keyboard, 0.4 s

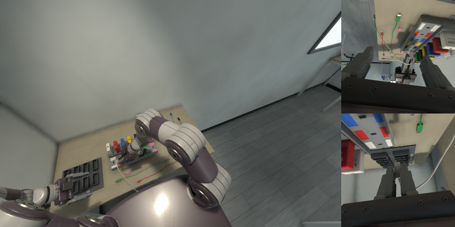R -310 778 298, -69 67 -26, 41 7 -91, 15. L -424 722 152, 55 73 40, -47 -13 87, 94. Base. Camera 915, 0 75 66, 100 0 0

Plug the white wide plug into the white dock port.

R> a56 f48 w10 k3 l3 x15
